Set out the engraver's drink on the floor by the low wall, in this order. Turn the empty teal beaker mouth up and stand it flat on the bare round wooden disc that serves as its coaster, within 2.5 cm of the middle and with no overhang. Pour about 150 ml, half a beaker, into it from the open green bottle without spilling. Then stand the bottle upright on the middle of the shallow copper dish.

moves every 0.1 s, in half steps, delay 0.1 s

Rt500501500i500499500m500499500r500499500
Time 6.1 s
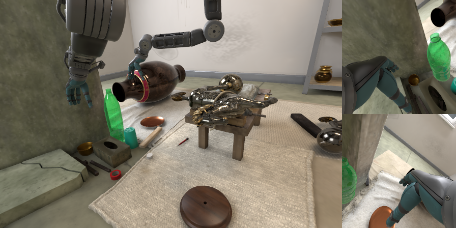C523 R445550515501600499420501560096t515488623i521606624m504606625r487607622e555491489 L399557431500600500581500441096t515512623i521394624m504394625r487393622e466484343

R507494494t500505501i500495501m500495500r500495500
R516484487i500493501
R528474476t500505501m500495500r500495500
R535464468t500505501m500499500r500497500
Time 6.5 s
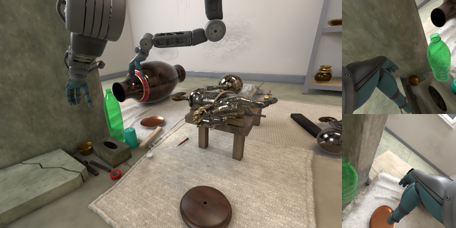C523 R446548514501600500420501560094t515492624i521600625m504602625r488602622e556491488 L398557431500600500581500441096t515512623i521394624m504394625r487393622e466484343

R538462467t500512502i500495501m500498500
R535464468t500504501i500498500r500499500
R529470474t500497499i500501500m500498500
R522476481
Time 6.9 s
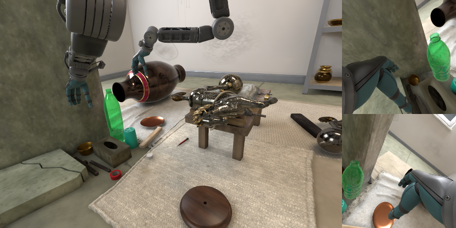C523 R454541508501600500420501560081t515501626i521595626m504600625r488599622e564490485 L399557431500600500581500441096t515512623i521394624m504394625r487393622e466484343

R515486488
hold
hold
hold
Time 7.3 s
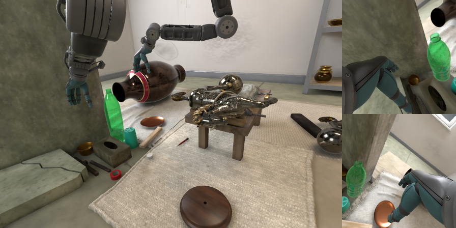C523 R457538505501600499420501560088t515495624i521598626m504599625r488599622e567489483 L399557431500600500581500441096t515512623i521394624m504394625r487393622e466484343

hold
B500500505
B500500512
B500500521
B500500529
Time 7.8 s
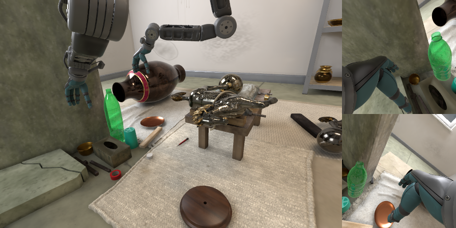C523 R455538504501600500419501558088t515495624i521598626m504599625r488599622e567489484 L399557429500600500582500442096t515512623i521394624m504394625r487393622e467484342

B500500538
B500500546
B500500553
B499500560
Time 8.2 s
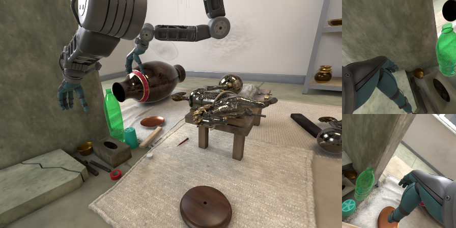C523 R448538498501600500414501550088t515495624i521598626m504599625r488599622e560489489 L399557418500600500587500450096t515512623i521394624m504394625r487393622e475484338

B499500566
B499500572
B500500576
R500498500 B500500581
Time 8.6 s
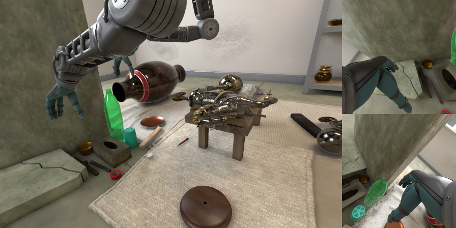C523 R434538482501600500405501531088t515495624i521598626m504599625r488599622e548489496 L403557394500600500595500469096t515512623i521394624m504394625r487393622e492484332

B500500584
B500500587
B500501588
B499501589
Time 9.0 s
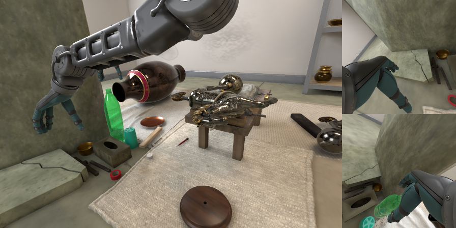C523 R423537462501600500400501508088t515495624i521598626m504599625r488599622e530489502 L413557368500600500600500493096t515512623i521394624m504394625r487393622e514484330

B499500589
B499500588
B500500586
B500500583
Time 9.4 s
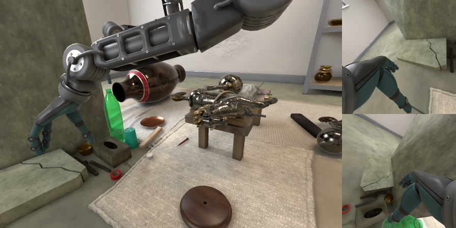C523 R417538438501600500401501483088t515495624i521598626m504599625r488599622e510489503 L430557344500600500598500518096t515512623i521394624m504394625r487393622e537484332

B500500580
B500501576
B500501571
B500500565
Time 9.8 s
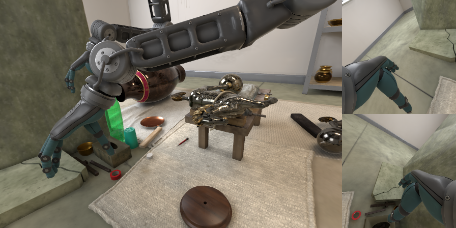C523 R416538415501600501408501461088t515495624i521598626m504599625r488599622e492489500 L450557327500600500592500539096t515512623i521394624m504394625r487393622e557484340

B499500559
B500500552
R499500502 B500500545
B500500537
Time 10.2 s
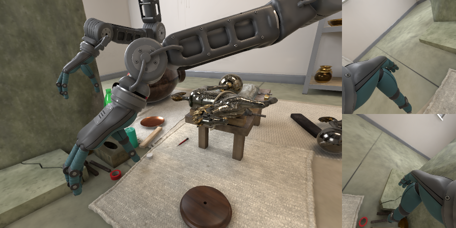C523 R419538400501600501415501447088t515495624i521598626m504599625r488599622e479489495 L466557319500600500584500554096t515512623i521394624m504394625r487393622e571484348

B500500528
B500500520
B500500511
hold
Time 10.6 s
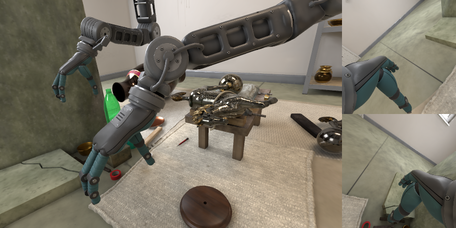C523 R421538392501600501419501441088t515495624i521598626m504599625r488599622e473489492 L474557315500600500580500560096t515512623i521394624m504394625r487393622e577484353

hold
hold
hold
hold
R504514517500496500500 L489488511507502498500
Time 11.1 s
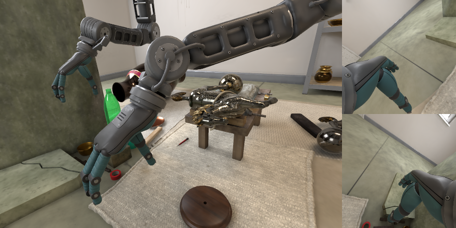C523 R420538392501600501420501441088t515495624i521598626m504599625r488599622e473489492 L474557315500600500580500560096t515512623i521394624m504394625r487393622e578484354

R507528533501492503500 L475476523514504497500
R511544551503488503500 L459466536521506495500
R511552562503482503500 L451462546525506495500
R516562572501476503500 L444456554530506494500
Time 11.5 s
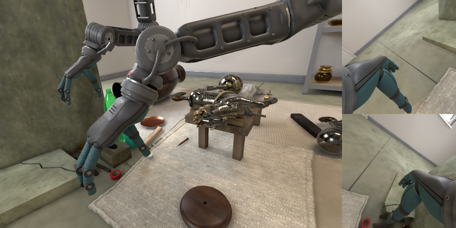C523 R422542397499600501422500437088t515495624i521598626m504599625r488599622e473487498 L470553319502600508581493558096t515512623i521394624m504394625r487393622e575484351

R518568579501474503500 L441452561533508493500
R520568584503476503500 L438448562534510494500
R519566586503476503500 L437446560534508494500
R521562587502480505500 L437446554534508494500
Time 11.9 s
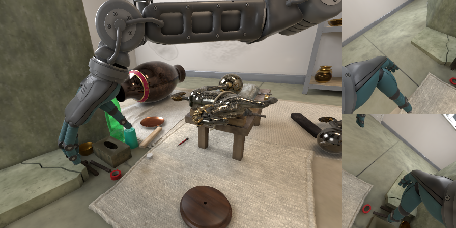C523 R425555413497600503434500425088t515495624i521598626m504599625r488599622e470479512 L459543332508595529584478550096t515512623i521394624m504394625r487393622e565487347

R520558589502484505500 L436442551535508492500
R522556591504488506500 L435440548535508492500
R519556592504490506500 L436438547534508494500
R519556592504492506500 L436438545534508494500
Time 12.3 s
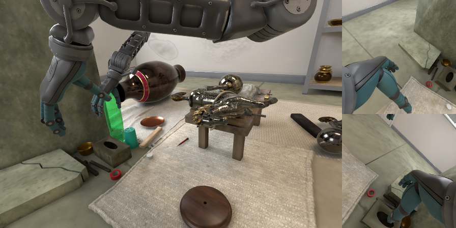C523 R429567432493600504444499417088t515495624i521598626m504599625r488599622e471471522 L446531343514585551585463538096t515512623i521394624m504394625r487393622e549489345

R519554592504496506500 L437436543534506494500e418488474
R518556590506498507500 L438436541535506492500e424478457
R518558584506500507500 L442440536533506493500e429474456
R514558567504502506500 L448448532528506493500e437472464
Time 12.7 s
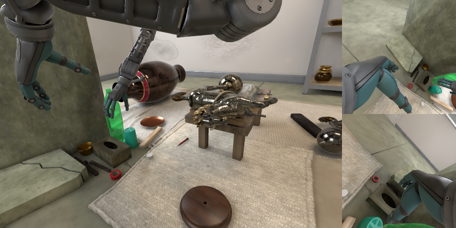C523 R433578451489599507447500415088t515495624i521598626m504599625r488599622e479467526 L433518353521569569584451523096t515512623i521394624m504394625r487393622e532487341

R510554553503502503500 L455456530525506496500e449472464
R506546534 L465468525518504496500e462476469
R502538518501500503500 L476478519514502497500e474484484
R500522504 L487488512
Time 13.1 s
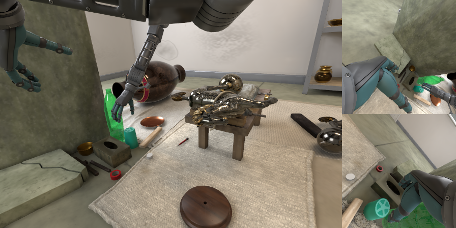C523 R435588462486599509447500415088t515495624i521598626m504599625r488599622e487470521 L425509359526556578583446511096t515512623i521394624m504394625r487393622e521482333

hold
R502500501
hold
L498500499
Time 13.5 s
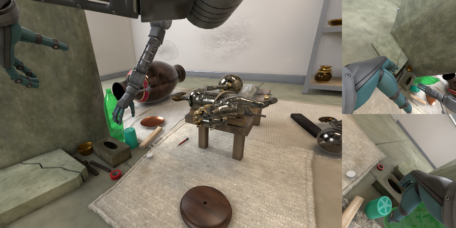C523 R435592463485598509447500415088t515495624i521598626m504599625r488599622e489471518 L422506362528553581583444508096t515512623i521394624m504394625r487393622e519481333

hold
hold
R500508500e497508501 L500510500e502510501
R500520500e497520501 L502520501e502522501
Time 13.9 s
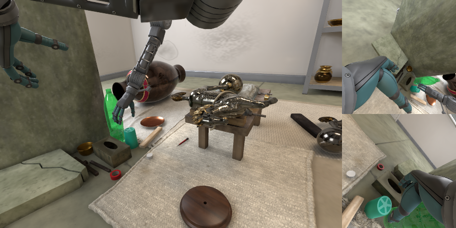C523 R435592463485598509447500415088t515495624i521598626m504599625r488599622e489471518 L422506361527553581583444508096t515512623i521394624m504394625r487393622e519481333

R500526500e499528502 L502526501e502528501
R500518500e499520502 L500518500e501520498
hold
hold
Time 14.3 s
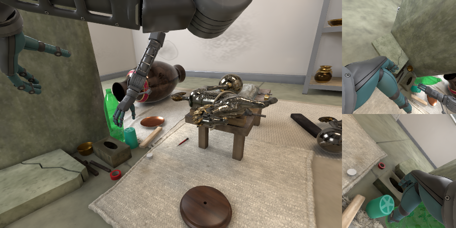C523 R435596463485598509447500415088t515495624i521598626m504599625r488599622e489476519 L422510362527553581583444508096t515512623i521394624m504394625r487393622e519485333

R500500500
hold
hold
R501518503
R502538505
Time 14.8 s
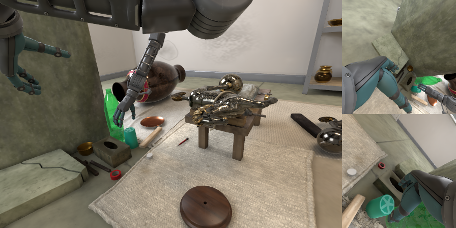C523 R435596463485598509447500415088t515495624i521598626m504599625r488599622e489476519 L422511362527553581583444508096t515512623i521394624m504394625r487393622e519485333

R504558508
R504566508
R504566508
R502560505
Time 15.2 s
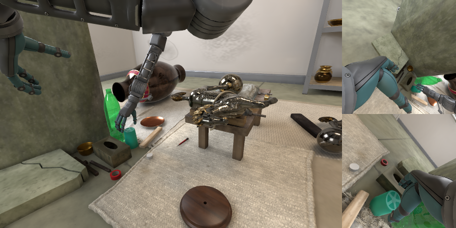C523 R435606464485599509447499415088t515495624i521598626m504599625r488599622e490482510 L422511362527553580583444508096t515512623i521394624m504394625r487393622e519485333

R501548503
R500536500
R500520500
hold
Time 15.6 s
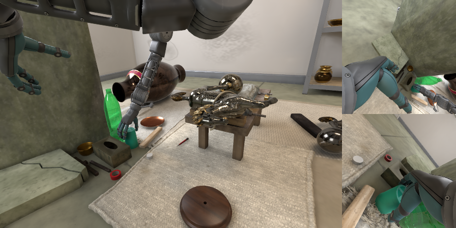C523 R436616465485599509447499415088t515495624i521598626m504599625r488599622e488488499 L422511362527553580583444508096t515512623i521394624m504394625r487393622e519485333

hold
hold
hold
Rt500506500i500496500m500495500r500495500
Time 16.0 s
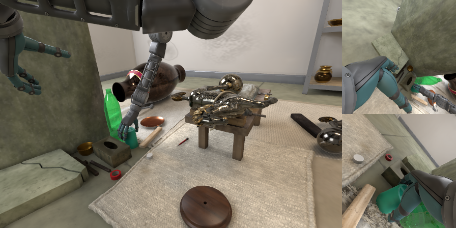C523 R436617465485598509447499415088t515495624i521598626m504599625r488599622e488489498 L422511362527553581583444508096t515512623i521394624m504394625r487393622e519485333

hold
Rt500506500i500496500m500495500r500495500
Rt500506500i500496500m500495500r500495500
Rt500506500m500495500r500495500
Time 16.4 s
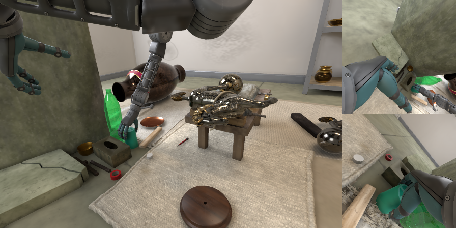C523 R436617465485598509447500415078t515501624i521594626m504594625r488594622e488489498 L422511362527553581583444508096t515512623i521394624m504394625r487393622e519485333

Rt500506500i500496500m500495500r500495500
Rt500505500i500497500m500495500r500495500
Rt500505500i500496500m500495500r500495500
Rt500505500i500497500m500495500r500495500
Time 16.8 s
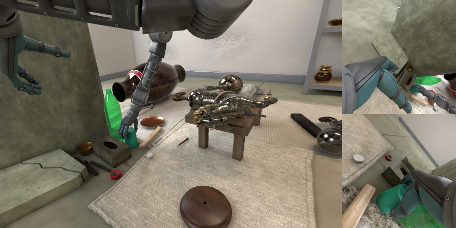C523 R436617465485598509447500415064t515509624i521589626m504587625r488587622e488489498 L422511362527553581583444508096t515512623i521394624m504394625r487393622e519485333

Rt500499500i500496500m500499500r500495500
Rt500499500r500495500
Rt500501500i500501500r500498500
Rt500507500i500500499m500498500
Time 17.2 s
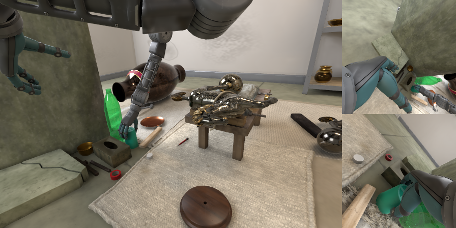C523 R436617465485598509447500415062t515508624i521586626m504585625r488581622e488489498 L422511362527553581583444508096t515512623i521394624m504394625r487393622e519485333

Rt500512500i500497500m500497500
Rt500513499i500494500m500496499
Rt500511499m500495499
Rt501511499i500493500m500494499r500499500
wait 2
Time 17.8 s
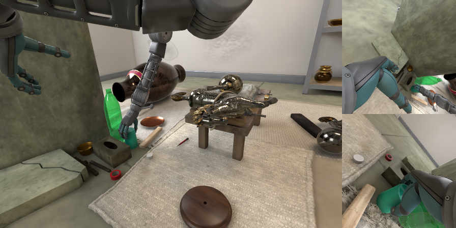C523 R436617465485598509447500415059t515511624i521586625m504586625r488580622e488489498 L422511362527553581583444508096t515512623i521394624m504394625r487393622e519485333

R501480498498500499500t500511499
R501456496496502500500
R507434492489502500500
R512422485481504499500
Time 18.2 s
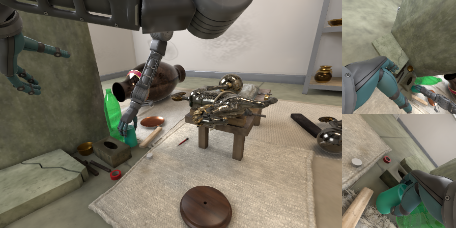C523 R436612464485599507446498416059t515511624i521586625m504586625r488580622e489486503 L422511361527553581583444508096t515512623i521394624m504394625r487393622e519485333

R516414474473504498500
R520412465467504498500
R519416460463506497500
R517424459463506497500
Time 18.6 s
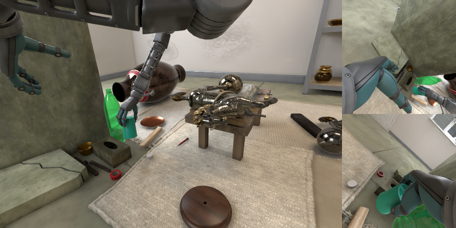C523 R440595458487598488443483419059t515511624i521586625m504586625r488580622e495477514 L422511362527553581583444508096t515512623i521394624m504394625r487393622e519485333

R517434461462506499500
R517440461462506499500
R515444461462508499500
R513446458463506497500
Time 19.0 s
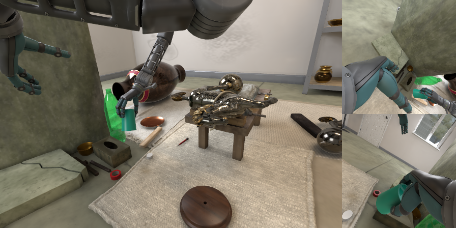C523 R443581449487592464439464429059t515511624i521586625m504586625r488580622e501473516 L422511362527553581583444508096t515512623i521394624m504394625r487393622e519485333

R512450457463506497500
R511452459463506497500
R511454459462508499500
R511456459462506499500e502508490
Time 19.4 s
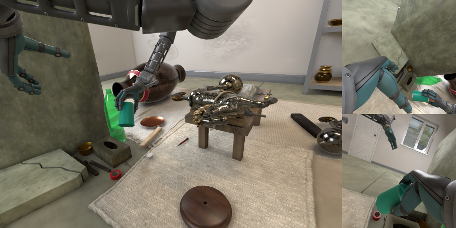C523 R445570440487580442435449444059t515511624i521586625m504586625r488580622e504472515 L422511362527553581583444508096t515512623i521394624m504394625r487393622e519485333

R509458459463506497500e492510493
R505460459463506497500e485512494
R500460460463508497500e490516488
R500462460463508497500e487520484
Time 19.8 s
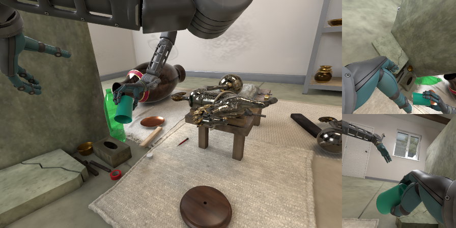C523 R447561430485563424432437462059t515511624i521586625m504586625r488580622e504474513 L422511362527553581583444508096t515512623i521394624m504394625r487393622e519485333

R501464458463508497500e485520484
R502464456463506497500e479524482
R497466456463506497500e477526481
R494466457463508497500e475526476
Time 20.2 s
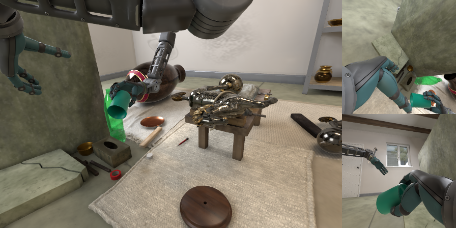C523 R447553421482541411429432483059t515511624i521586625m504586625r488580622e501478510 L422511362527553581583444508096t515512623i521394624m504394625r487393622e519485333

R493468457463508497500e474528473
R493468457465508498500e473528469
R491470456465508498500e471530464
R489470455463508497500e470530459
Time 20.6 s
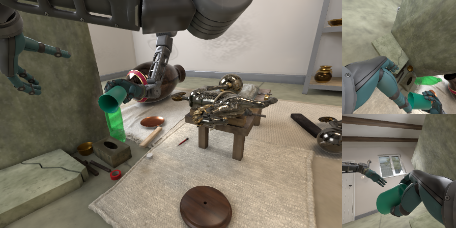C523 R445545413476518405427432505059t515511624i521586625m504585625r488580622e496483504 L422511362527553580583444508096t515512623i521394624m504394625r487393622e519485333

R484470456463508497500e471532453 L500500500
R481470454465508498500
R479470454465508498500
R477472453465508498500
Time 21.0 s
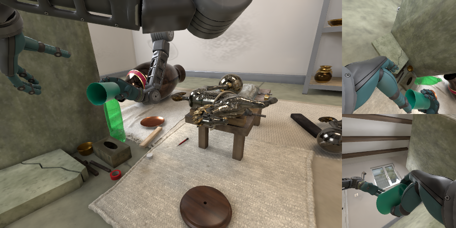C523 R441538404471494404427437526059t515511624i521586625m504585625r488580622e490489495 L422511362527553581583444508096t515512623i521394624m504394625r487393622e519485333

R473472452465508498500
R469472450467508498500
R468474454468508499500
R471476457475508499500
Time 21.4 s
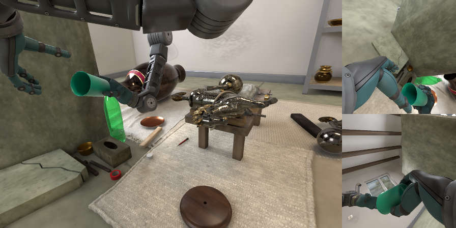C523 R436532394465472411428447545059t515511624i521586625m504585625r488580622e488494481 L422511362527553580583444508096t515512623i521394624m504394625r487393622e519485333

R475478463481506499500e477508457
R483482470488502498500e475506476
R491490484e483504489
R495496496498500499500e495502496
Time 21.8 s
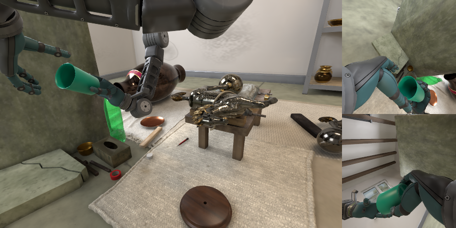C523 R431527387462461416429454553059t515511624i521586625m504585625r488580622e483496471 L422511361527553580583444508096t515512623i521394624m504394625r487393622e519485333

Re498502499
hold
hold
L501508513503500499500t500496501i500502501m500501500r500504500
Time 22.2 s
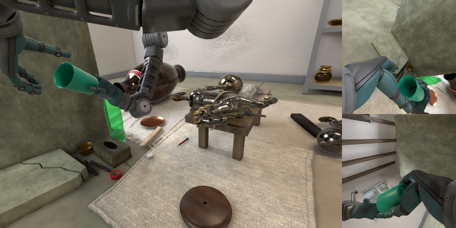C523 R431527387462461416429454553059t515511624i521586625m504585625r488580622e482496470 L422511362527553581583444508096t515512623i521394624m504394625r487393622e519485333

R500500500 L505516527504500500500t500484504i500508503m500505501e507504503
L509524540t500493502i500505501m500504500e512502496
L513524541503500499500t500502499i500501500e516504497
L512522536t500507498i500496499
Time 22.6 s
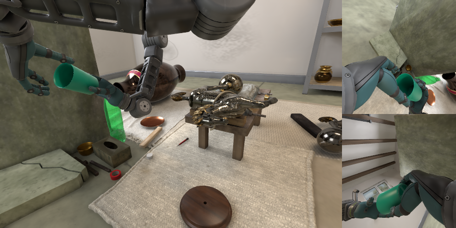C523 R431527387462461416429454553059t515511624i521586625m504585625r488580622e482496470 L423514367528551581583444507087t515502626i521403627m504398626r488397622e520486333

L509516527
L503508514
hold
L500500500
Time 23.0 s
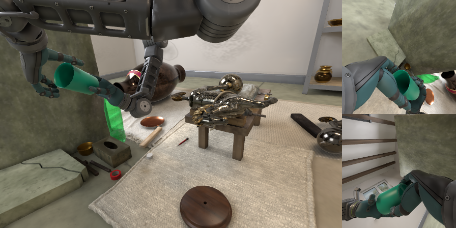C523 R431527387462461416429454553059t515511624i521586625m504585625r488580622e483496470 L425517372528550582582444507096t515508624i521398625m504398625r488397622e522487334

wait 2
Lt500494500i500503500m500505500r500505500
hold
Lt500494500i500504500m500505500r500505500
Lt500494500i500504500m500505500r500505500
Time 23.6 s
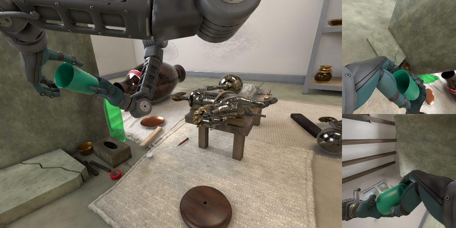C523 R431527387462461416429454553059t515511624i521586625m504585625r488580622e482496471 L425517372528550582582444507087t515504624i521401626m504402625r488401622e523487334

Lt500494500i500504500m500505500r500505500
Lt500494500i500503500m500505500r500505500
Lt500494500i500503500m500505500r500505500
Lt500494500i500503500m500505500r500505500
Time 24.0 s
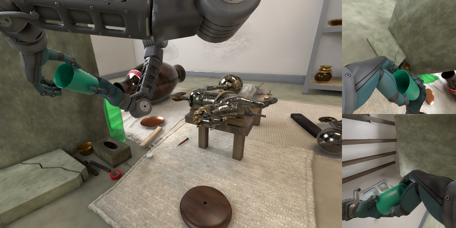C523 R431527387462461416429454553059t515511624i521586625m504585625r488580622e482496471 L425517372528550582582444507075t515497624i521406626m504408625r488407622e523487334

Lt500495500i500503500m500505500r500505500
Ri499493500m501494500 Lt500500501i500503500m499500500r500505500
Li500503500r500505500
Li500504500m500499500r500505500
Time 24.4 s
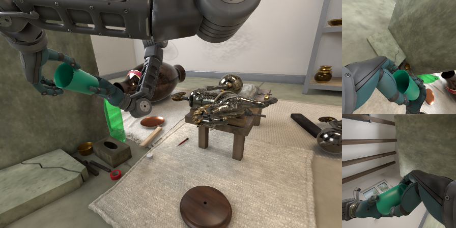C523 R431527387462461416429454553059t515511624i521586625m504585625r488580622e482496471 L425517372528550582582444507070t515495625i521410626m504410625r488414622e523487334

Lt500501500i500499500m501500500r500499500
Lt500496500i500501500m501502500r500498500
Lt500491500i500503500m500503500
Lt500489500i500506500m500504500
hold
Lt501489499i500506500m500505499r500501500
hold
Li500506500
Lm500504500
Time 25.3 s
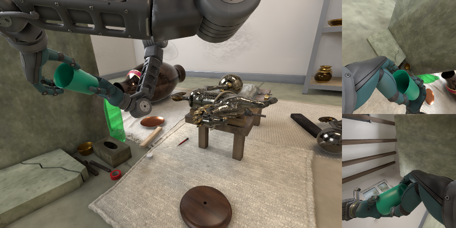C523 R431527387462461416429454553059t515511624i521585626m504585626r488580622e482496470 L425517372528550582582444507067t515493624i521411625m504411625r488416622e523487334

Ri499494500
Rt500505501i499502499m501498499r500501500
Rt499488501i500519495m500508498r500509500
Rt505465492i500532489m500528492r499527496
Rt501458484i501538483m499539487r500538489
Rt500469484m499534485r500535486
